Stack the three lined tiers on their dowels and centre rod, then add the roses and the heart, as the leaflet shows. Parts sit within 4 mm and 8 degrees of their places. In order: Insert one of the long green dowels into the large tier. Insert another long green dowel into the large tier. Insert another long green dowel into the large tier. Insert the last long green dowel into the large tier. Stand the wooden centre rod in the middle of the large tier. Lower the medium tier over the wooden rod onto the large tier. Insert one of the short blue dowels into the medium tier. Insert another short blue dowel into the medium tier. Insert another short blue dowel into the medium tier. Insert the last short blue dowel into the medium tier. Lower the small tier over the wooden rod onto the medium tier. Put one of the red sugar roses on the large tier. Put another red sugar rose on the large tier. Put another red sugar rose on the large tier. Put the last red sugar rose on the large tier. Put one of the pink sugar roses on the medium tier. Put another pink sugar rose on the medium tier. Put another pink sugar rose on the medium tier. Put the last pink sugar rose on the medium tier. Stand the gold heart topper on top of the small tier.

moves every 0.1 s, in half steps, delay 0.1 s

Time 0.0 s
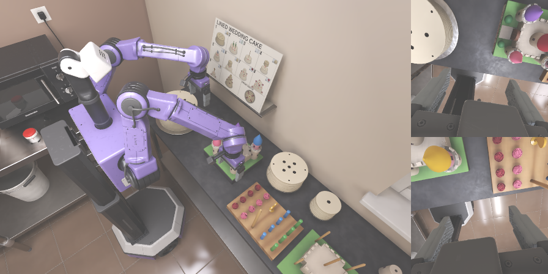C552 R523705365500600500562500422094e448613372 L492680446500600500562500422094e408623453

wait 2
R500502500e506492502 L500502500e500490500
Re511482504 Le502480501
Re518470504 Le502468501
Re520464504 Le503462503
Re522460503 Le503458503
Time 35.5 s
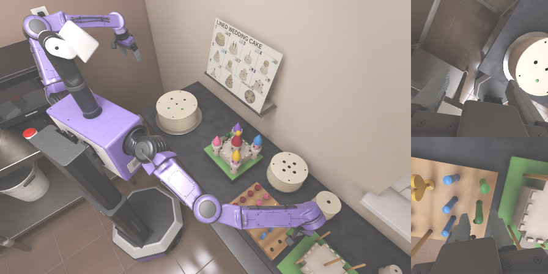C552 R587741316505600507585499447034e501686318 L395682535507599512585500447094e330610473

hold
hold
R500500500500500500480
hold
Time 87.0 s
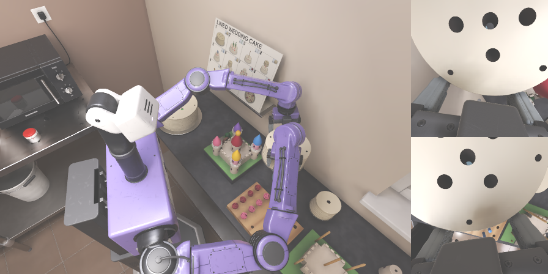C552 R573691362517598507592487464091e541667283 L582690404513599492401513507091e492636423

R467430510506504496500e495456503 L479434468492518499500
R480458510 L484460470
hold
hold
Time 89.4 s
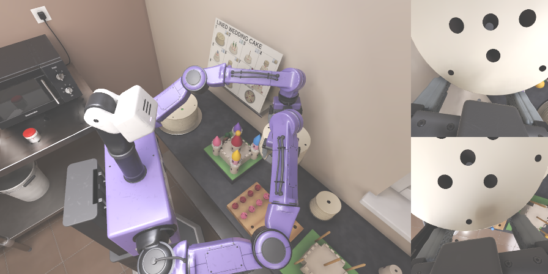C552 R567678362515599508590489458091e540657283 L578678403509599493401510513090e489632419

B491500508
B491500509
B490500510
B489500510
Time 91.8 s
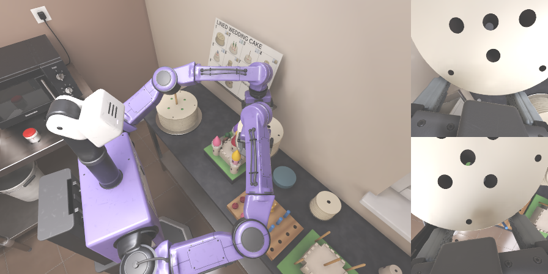C552 R545678371514599509594490469091e528657289 L552678413510599494401510501090e462632419

B489500510
B489500511
B489500511
B489500510
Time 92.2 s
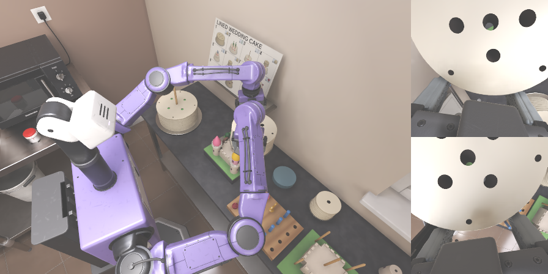C552 R540678373514599510595490471091e525657290 L545678414510599494401510499090e456632418

B490500509
B491500508
B492500507
B493500506
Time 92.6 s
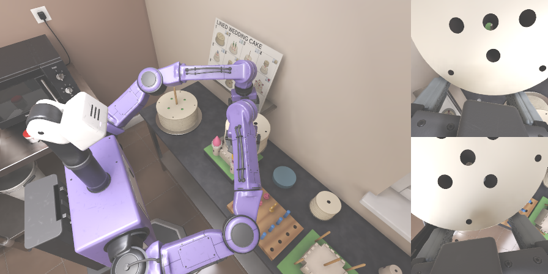C552 R534678374514599510596489474091e522657291 L539678416510599495401510496090e449632418

B494500505
B496500504
B497500503
hold
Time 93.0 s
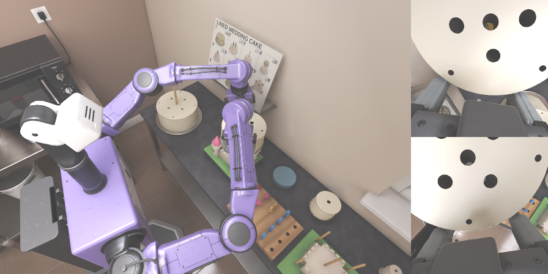C552 R531678375513599510596489475091e520657292 L535678417510599495401510494090e446632417

B499500501
B498500501
B496500503
B494500505
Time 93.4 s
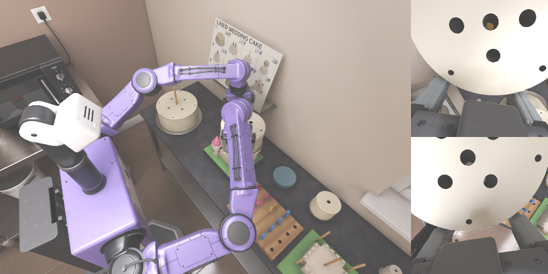C552 R531678375513599510596490476091e520657292 L535678417510599495401510494090e445632417

B493500507
B492500508
B491500509
B490500510
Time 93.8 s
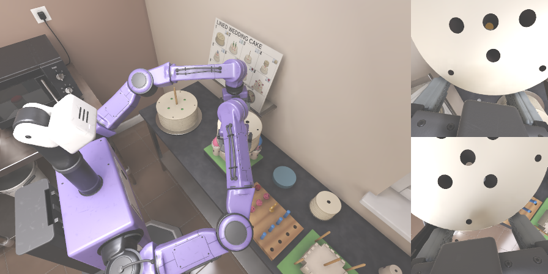C552 R527678376513599511597489477091e518657293 L530678418510599495401510492090e441632416

B489500510
B489500510
B489500510
B489500510
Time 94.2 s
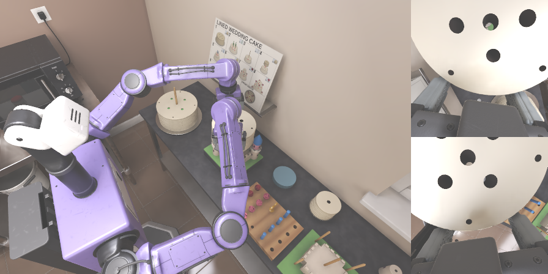C552 R522678377513599511597489480091e514657294 L524678419511599495401510490090e434632415

B489500510
B490500509
B491500508
B492500507
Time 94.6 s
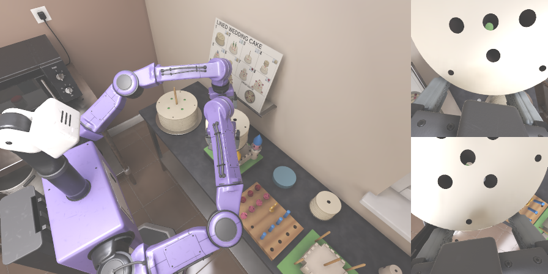C552 R516678378513599511598489483091e511657295 L517678421511599495401510487090e428632414

B493500506
B495500505
B497500503
B498500502
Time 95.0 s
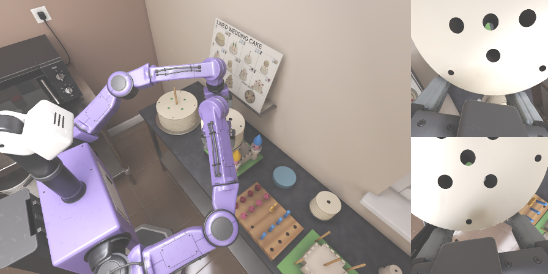C552 R513678379512599512598489485091e509657295 L513678421511599496402510485090e423632413

hold
B498500501
B497500502
B496500504
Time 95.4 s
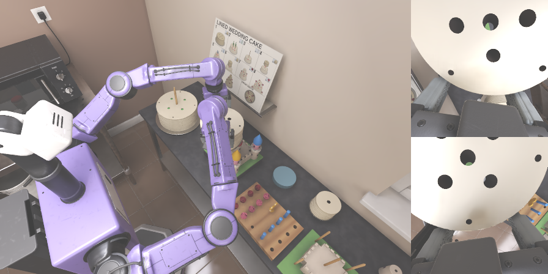C552 R512678379512599512598490485091e509657295 L512678421511599496402510485090e422632413

B494500506
B493500507
B491500508
B491500509
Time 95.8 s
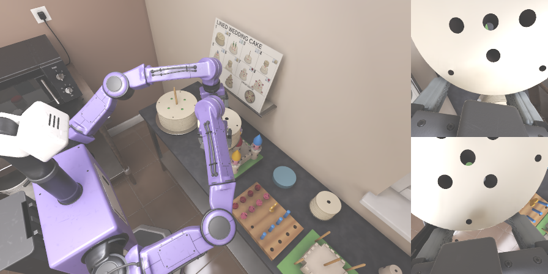C552 R509678380512599512599490486091e507657296 L508678422511599496402510483090e419632412

B490500510
B489500510
B489500510
B489500510
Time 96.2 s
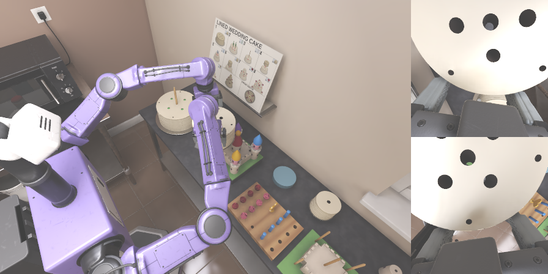C552 R504678380512599512599490489091e504657296 L502678422511599496402510481090e413632410

B489500510
B489500510
B490500509
B491500508
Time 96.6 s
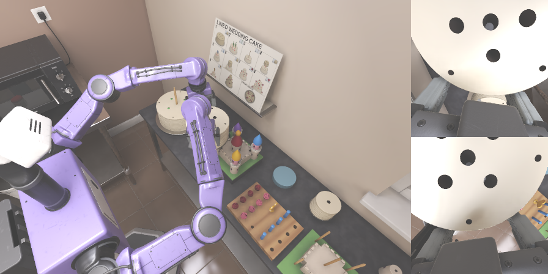C552 R498678381512599513599489492091e501657297 L495678423511599496403510478090e407632408

B492500507
B494500506
B495500505
B497500503
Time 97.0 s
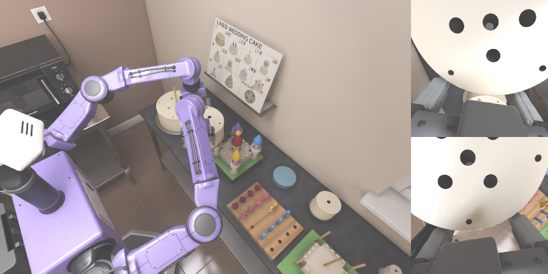C552 R494678381511599513599489494091e498657297 L490678423511599497403510476090e402632407

B498500502
hold
B497500502
B495500504
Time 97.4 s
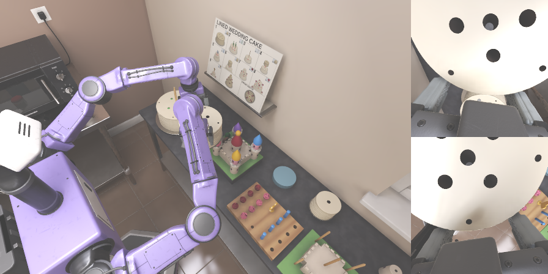C552 R493678381511599513599489495091e497657298 L488678423511599497404510475090e400632406

B493500506
B492500508
B490500509
B489500510
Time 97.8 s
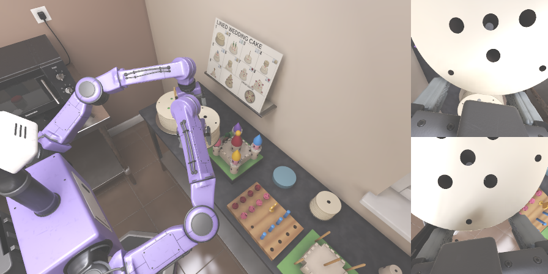C552 R490678381511599513599490496091e496657298 L485678423511599497404510474090e397632405

B490500509
B492500508
B494500506
B496500504
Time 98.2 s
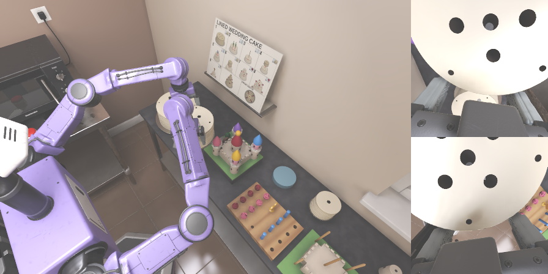C552 R484678382511599513599489498091e492657298 L478678423511599497405510472090e391632403

hold
B501500501
B503500502
B505500503
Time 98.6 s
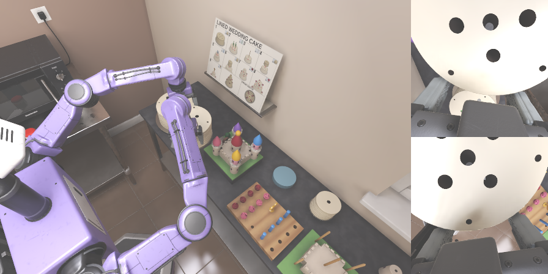C552 R483678382511599513599489499091e492657298 L477678424511599497405510471090e390632402

B506500505
B507500507
B509500509
B510500509
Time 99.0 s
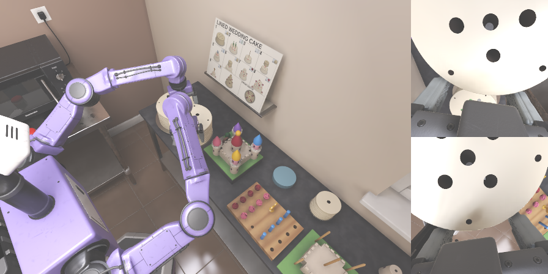C552 R484678385510599514599490501091e493657302 L477678426511599497405510470090e390632404

B511500510
B511500510
B511500510
B510500510
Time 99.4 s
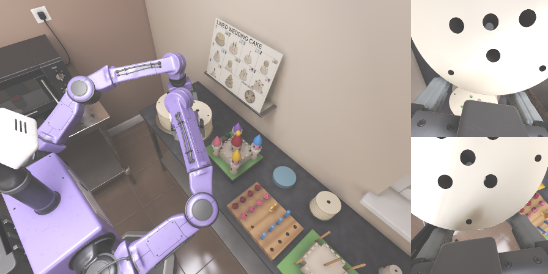C552 R484678391510599514599490503091e496657308 L476678432511599498406510467090e390632407

B510500510
B510500509
B509500508
B507500507
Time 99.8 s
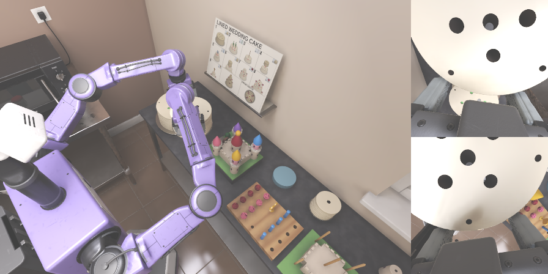C552 R485678396510599514599489506091e499657314 L475678437512599498407510464090e390632410

B506500506
B504500504
hold
B501500501
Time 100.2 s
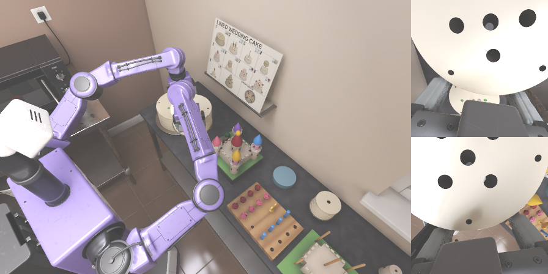C552 R485678400509599514599490508091e501657317 L475678441512599498408510463090e390632412

B502500501
B503500503
B504500504
B506500506
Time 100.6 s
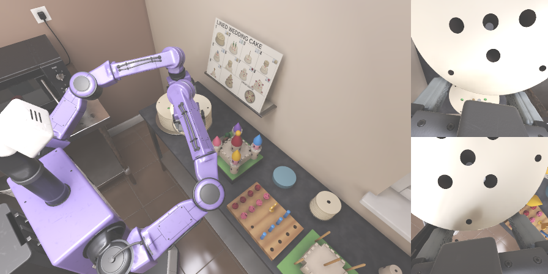C552 R485678401509599514599489508091e501657318 L475678441512599498408510462090e390632413

B508500507
B509500509
B509500509
B510500510
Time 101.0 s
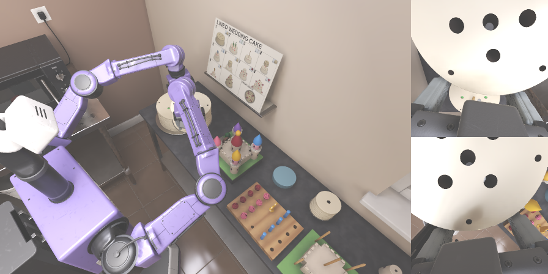C552 R485678405509599514599489510091e503657323 L474678445512599499409510461090e390632415

B511500510
B511500511
B511500510
B511500510
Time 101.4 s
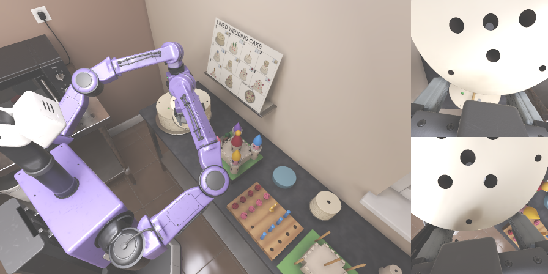C552 R485678411509599515599489513091e505657329 L473678451512599499410510458090e390632418

B510500509
B509500509
B507500508
B506500506
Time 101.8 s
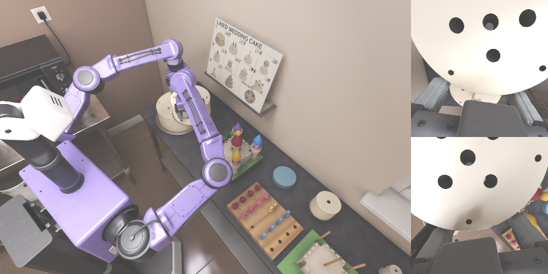C552 R485678416508599515598490515091e507657335 L472678456512599499411510456090e389632421

B505500505
hold
B502500502
hold
